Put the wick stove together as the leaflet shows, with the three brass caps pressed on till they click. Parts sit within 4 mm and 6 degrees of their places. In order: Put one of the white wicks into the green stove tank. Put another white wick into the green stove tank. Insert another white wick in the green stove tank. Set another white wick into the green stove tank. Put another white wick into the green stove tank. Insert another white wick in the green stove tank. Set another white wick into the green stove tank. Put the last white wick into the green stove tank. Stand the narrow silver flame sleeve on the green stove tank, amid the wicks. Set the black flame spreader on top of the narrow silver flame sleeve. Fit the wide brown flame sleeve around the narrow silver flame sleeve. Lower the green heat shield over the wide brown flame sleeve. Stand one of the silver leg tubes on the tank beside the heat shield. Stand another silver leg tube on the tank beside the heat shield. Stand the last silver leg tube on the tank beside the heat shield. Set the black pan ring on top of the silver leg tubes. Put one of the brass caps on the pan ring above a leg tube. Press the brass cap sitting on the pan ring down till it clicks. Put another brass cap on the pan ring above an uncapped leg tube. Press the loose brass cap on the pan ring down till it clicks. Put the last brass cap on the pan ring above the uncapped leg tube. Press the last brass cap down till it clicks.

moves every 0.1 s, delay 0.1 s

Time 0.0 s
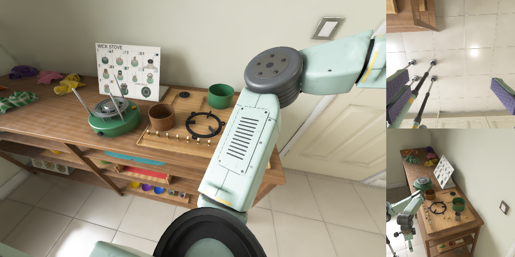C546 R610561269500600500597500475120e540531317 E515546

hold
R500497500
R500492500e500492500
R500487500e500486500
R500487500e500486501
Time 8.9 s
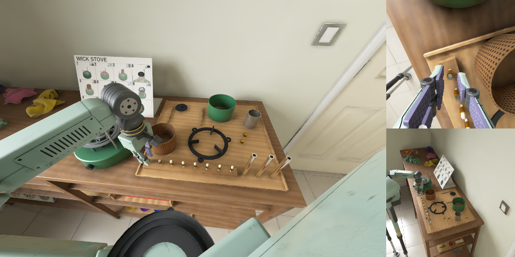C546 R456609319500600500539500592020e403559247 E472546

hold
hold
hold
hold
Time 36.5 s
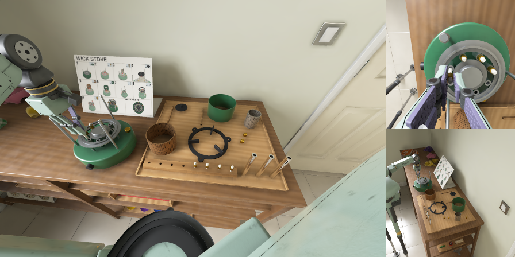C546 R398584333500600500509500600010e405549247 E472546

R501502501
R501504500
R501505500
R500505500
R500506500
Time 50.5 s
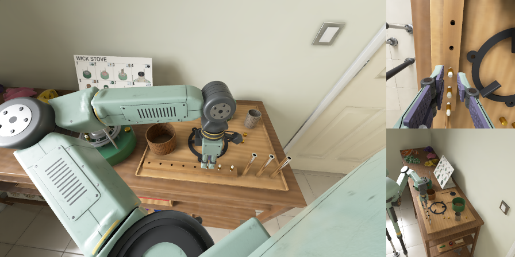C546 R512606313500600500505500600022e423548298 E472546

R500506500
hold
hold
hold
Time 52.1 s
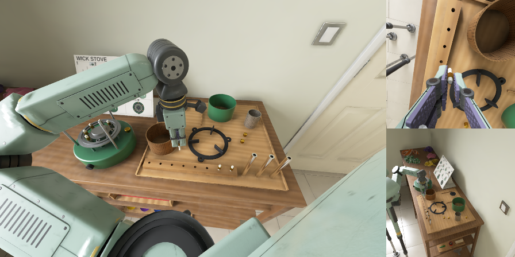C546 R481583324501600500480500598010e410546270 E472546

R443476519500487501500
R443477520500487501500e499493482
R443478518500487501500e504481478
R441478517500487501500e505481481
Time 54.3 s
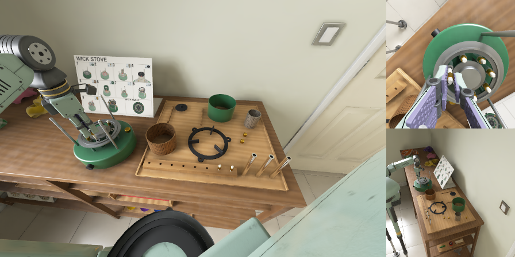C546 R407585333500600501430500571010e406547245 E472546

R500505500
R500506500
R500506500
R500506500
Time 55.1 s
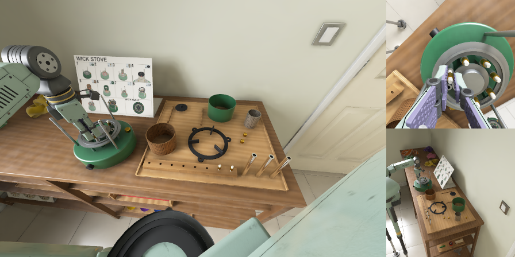C546 R407590333500600501430500571010e405549244 E472546

R500506500
R500505500
R500503500
hold
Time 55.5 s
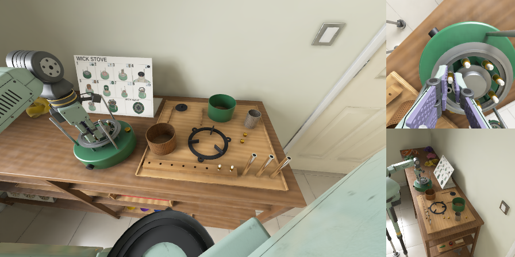C546 R407593333500600501430500571010e405550244 E472546

hold
R500500500500500500510
R500500500500500500508
hold
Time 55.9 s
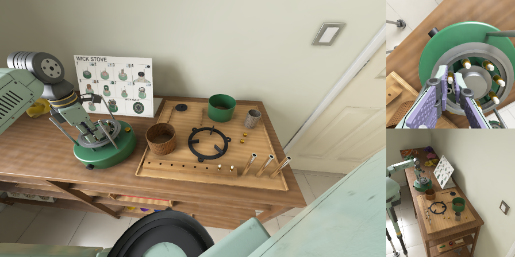C546 R407593333500600501430500571016e405551244 E472546

hold
R500499500
R500490499
R502479497
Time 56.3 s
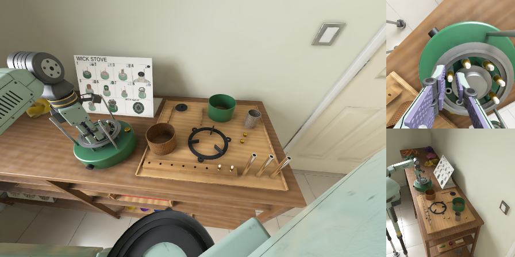C546 R407592333500600501430500571018e405550244 E472546

R513475485500504500500
R525477470500508500500
R534484459500510500500
R539494455499511500500
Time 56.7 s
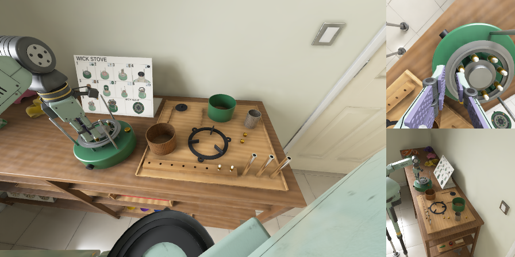C546 R417582321500600501437499578018e407546234 E472546

R545501459499512499500
R552504465499513499500
R557505476499513499500
R561506485499512499500
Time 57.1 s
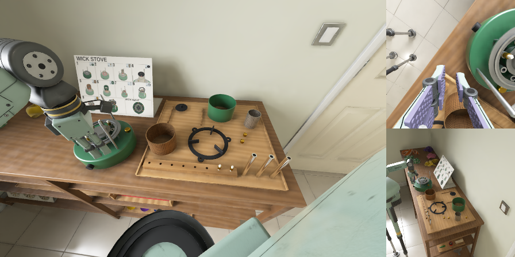C546 R435582308499600501451499587018e409547225 E472546

R562506495499512499500
R563507502499512499500e501482532
R565508505499512499500
R563507506500511499500e503484551
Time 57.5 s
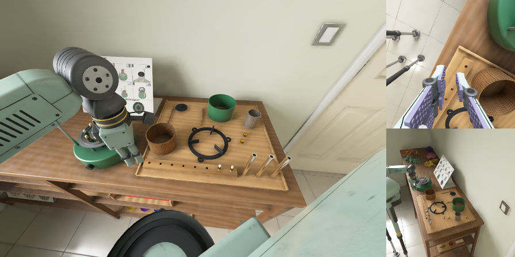C546 R466585306499600500469500595018e410539238 E472546

R564507506500511498500e502496566
R563508506500512498500e506505577
R563508506500512499500e514509585
R564508506500511499504e525505584
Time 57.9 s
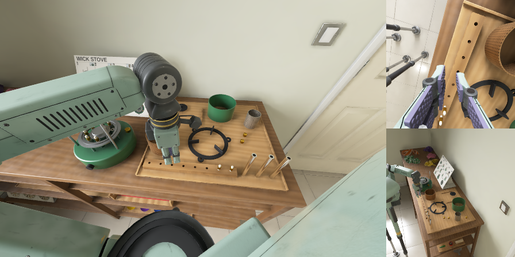C546 R493588309499600500486500599018e413539270 E472546

R563507506500510499500e534508582
R562507505500509499500e542508576
R550507504500508499500e538510558
R536505503500508499500e530508539
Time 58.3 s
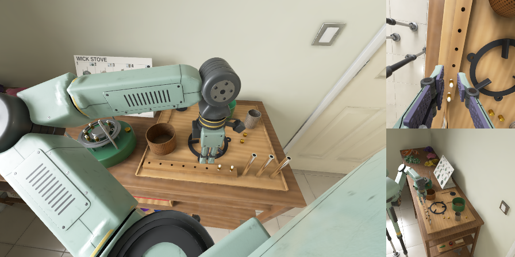C546 R518592312499600500500500600022e429541301 E472546

R521507502
R507510501501502499500
R501508500
hold
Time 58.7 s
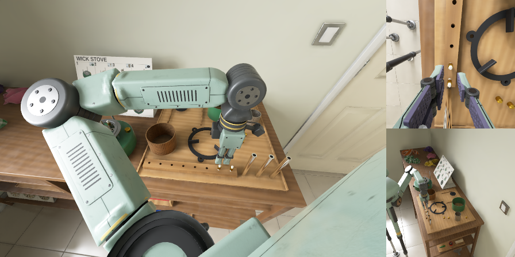C546 R523595312499600500505500600022e434543307 E472546

hold
hold
R501509500
R501518500
R501525500
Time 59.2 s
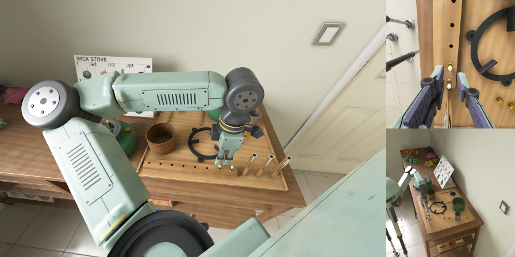C546 R523599312500600500505500600022e433544308 E472546

R500527500
R500522499500500499500
R500514500500500499485
R500507500
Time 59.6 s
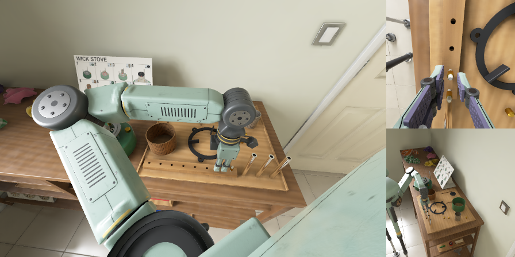C546 R523608312500600500505500600022e433548309 E472546

hold
hold
hold
hold
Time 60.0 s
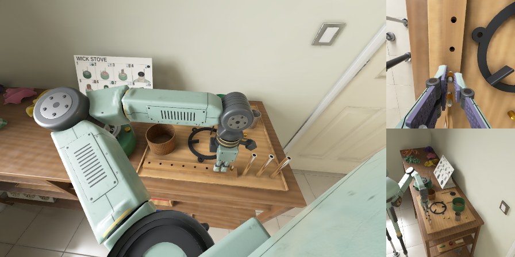C546 R523609312500600500505500600010e433548309 E472546

R500498500
R500488500500500500496
R499476501
R491467505
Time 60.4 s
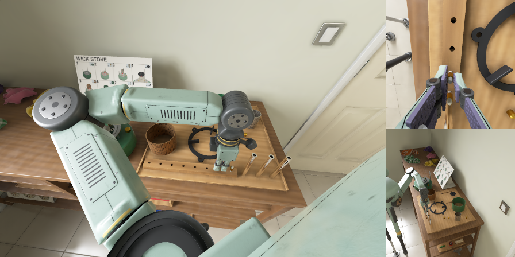C546 R523604312501600501505499600010e433546308 E472546

R481463510
R469463517
R459466522499501501500
R451472524e475506471
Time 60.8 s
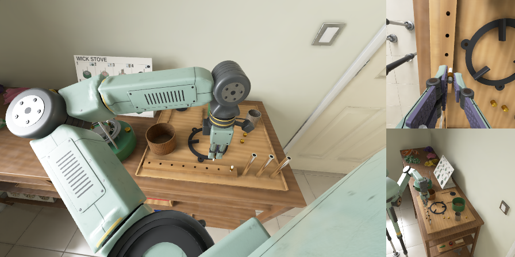C546 R511588319501600500506500600010e424546299 E472546

R446476524500501501500e474499462
R445482521e477496459
R443487520e480495458
R441493519e483492456
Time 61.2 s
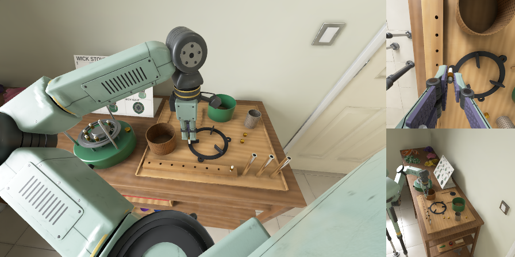C546 R490579327501600500507500600010e414545282 E472546

R439496518500501501500e486496461
R438498517e490495463
R439499517e493496470
R438498517e493504479
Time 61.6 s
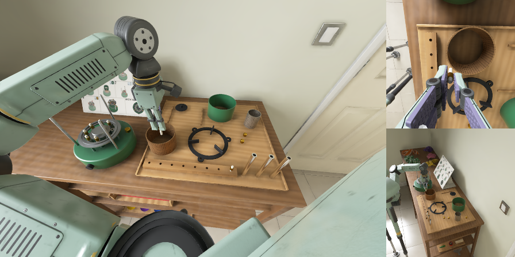C546 R464578335501600499508501600010e410544266 E472546

R439498516501501501500e496501483
R439499516e499494485
R440499516e499498492
R441500516e498505500
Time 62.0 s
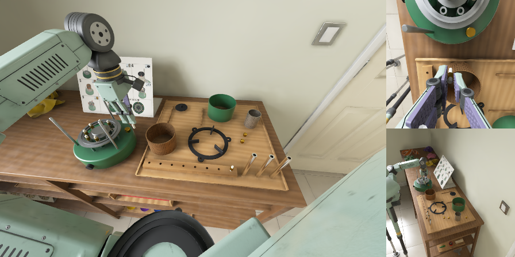C546 R433577342501600500509500600010e408544260 E472546

R446504515500501501500e498507504
R461510511
R476516507
R490519503
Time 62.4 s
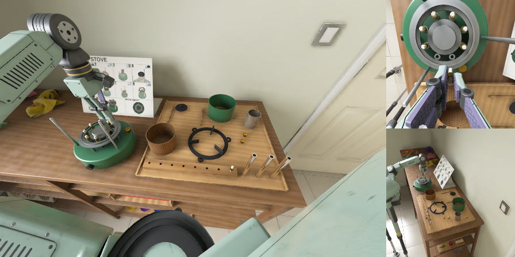C546 R417579347501600500510500600010e407548262 E472546

R497516501
R500509500
hold
hold
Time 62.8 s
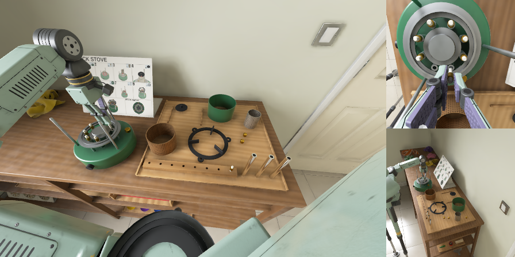C546 R415585347500600500509500600010e406550261 E472546

R500500500
hold
R500502501e501497499
R499504501e501496497
R499505500e501495497
R500506500e501496497
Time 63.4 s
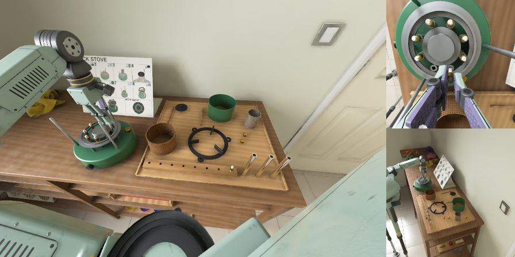C546 R415586347500600500509500600010e407548260 E472546

R500505500e501497497
R500505500e500499498
R500506500e499501498
R500506500
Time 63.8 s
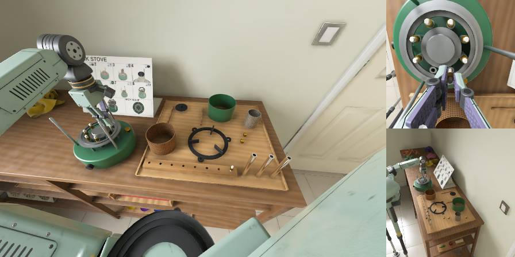C546 R415588347500600500509500600010e407548260 E472546

R500506500
R501506500
R500505500
R500505500
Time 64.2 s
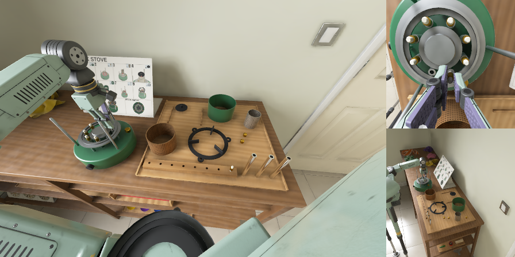C546 R415591347500600500510500600010e406549259 E472546

R500505500
R500504500
hold
hold
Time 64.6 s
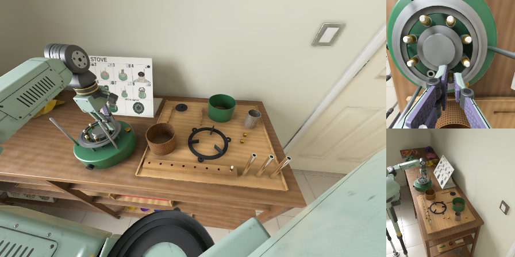C546 R415593347500600500509500600010e406550259 E472546

hold
R500500500500500500510
R500500500500500500508
hold
hold
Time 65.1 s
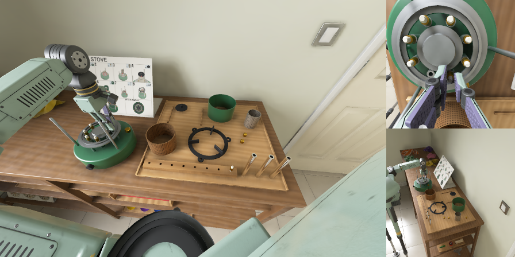C546 R415593347500600500509500600017e406550259 E472546

R500494500
R501483499
R511476496
R529475491
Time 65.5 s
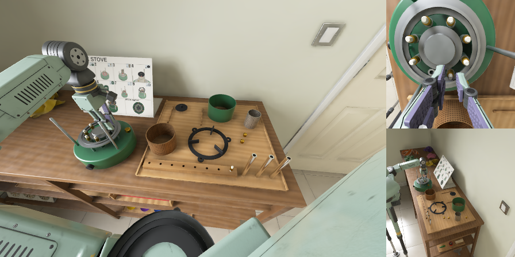C546 R416588347500600500509500600018e407547259 E472546

R545481487
R554490483500499500500
R557497482
R558500482
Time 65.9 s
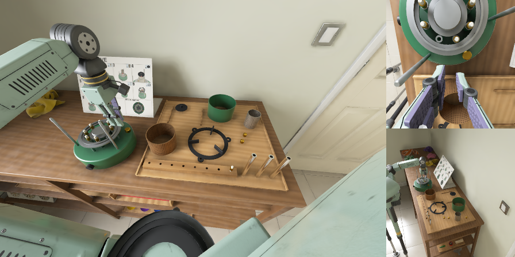C546 R439581340499600501509500600018e409541257 E472546

R560501482
R560501481500499499500
R561502481e504500518
R559503482e504502524
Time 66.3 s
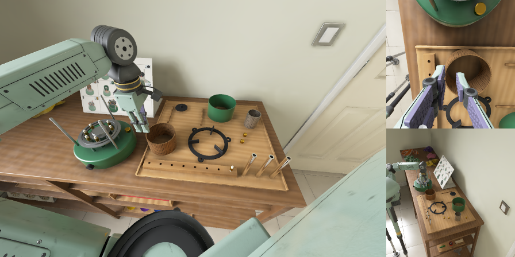C546 R462582333499600501508499600018e411538262 E472546

R558505483499499498500e506504532
R559506482e510501536
R560508481e514504543
R559509482e518505547
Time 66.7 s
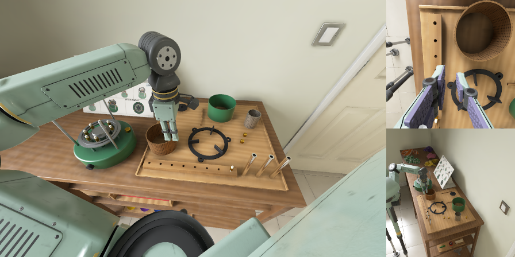C546 R491584324499600500507500600018e416538277 E472546

R559510482500499499500e524504550
R560510481e531506555
R558510482500499499504e537505553
R557510483e543505551
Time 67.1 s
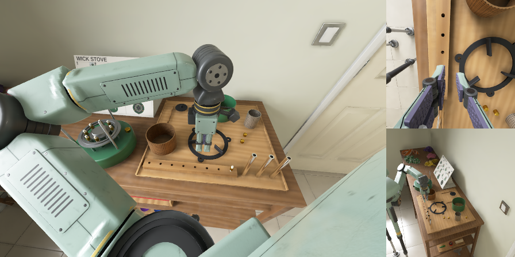C546 R514588317499600501506499600018e429539300 E472546

R550509485e542503542
R539507488e535507533
R523507493e522511522
R510510497e509510512
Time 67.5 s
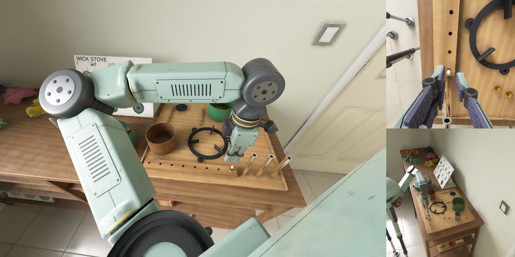C546 R534592311500600501505499600022e444541315 E472546

R502510500
hold
R500501500
hold
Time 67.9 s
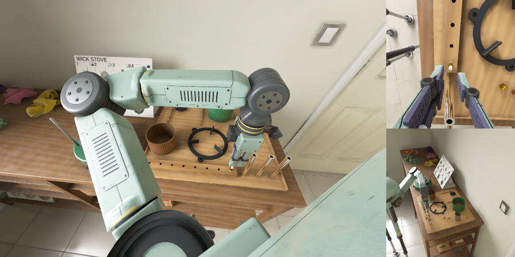C546 R534595311500600500505500600022e444543316 E472546

hold
R500509501
R500518501
R501525500
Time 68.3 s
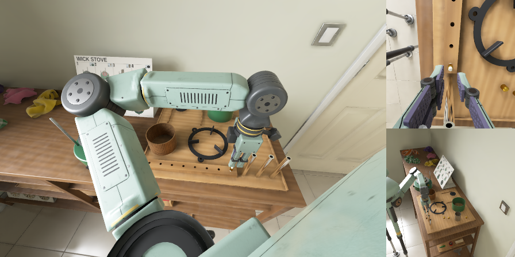C546 R534599311500600500505500600022e444544316 E472546

R500529500
R500523501
R500514500500500500485
R500506500
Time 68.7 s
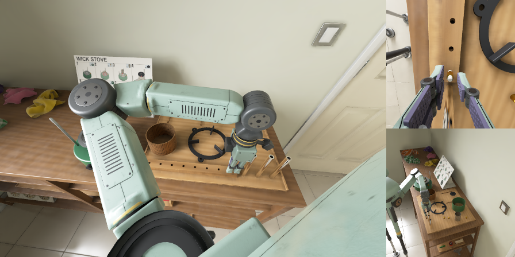C546 R535609311500600500505500600021e444548318 E472546

hold
hold
hold
hold
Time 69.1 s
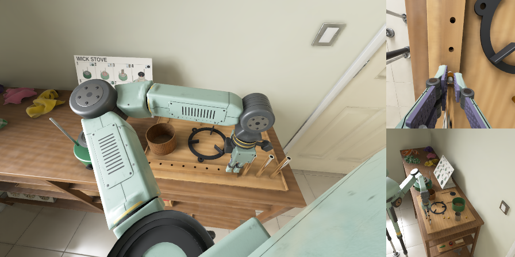C546 R534609311500600500505500600010e444548318 E472546

R500498500500500500496
R500487500
R499475500
R497463502
